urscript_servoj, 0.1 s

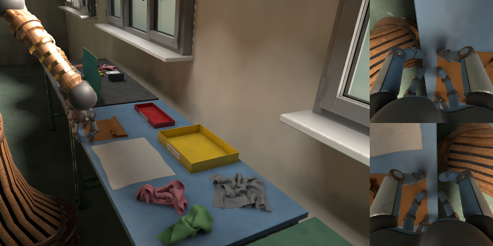R joints 53 46 -129 114 35 -83 -49, 369 -67 21, -2 0 -100, -64 76 1, 60, tips 0 -40 178, 40 0 179, 0 40 179, -40 0 178. L joints 58 55 -134 116 38 -75 -58, 380 142 20, -2 0 -100, 74 67 -1, 59, tips 0 39 179, 40 0 179, 0 -40 179, -40 0 179. Torso joints 547. Base. Camera 49 -1652 808, 48 78 -40, 87 -50 6
servoj([0.9282, 0.7977, -2.2542, 1.9850, 0.6149, -1.4417, -0.8591]) # right
rq_move(177) # right
set_thumb([0.000, -0.040, 0.178]) # right
set_index([0.040, 0.000, 0.179]) # right
set_middle([0.000, 0.040, 0.179]) # right
set_ring([-0.040, 0.000, 0.178]) # right
servoj([1.0142, 0.9530, -2.3402, 2.0237, 0.6644, -1.3168, -1.0162]) # left
rq_move(178) # left
set_thumb([0.000, 0.039, 0.179]) # left
set_index([0.040, 0.000, 0.179]) # left
set_middle([0.000, -0.040, 0.179]) # left
set_ring([-0.040, 0.000, 0.179]) # left
set_torso([0.547])
set_base([0.000, 0.000, 0.0000])

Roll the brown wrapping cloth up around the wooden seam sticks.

servoj([0.9264, 0.7953, -2.2556, 1.9788, 0.6126, -1.4375, -0.8594]) # right
servoj([1.0146, 0.9525, -2.3415, 2.0210, 0.6637, -1.3141, -1.0170]) # left
set_thumb([0.000, 0.039, 0.178]) # left
set_ring([-0.039, 0.000, 0.179]) # left
set_base([0.000, 0.000, 0.0002])
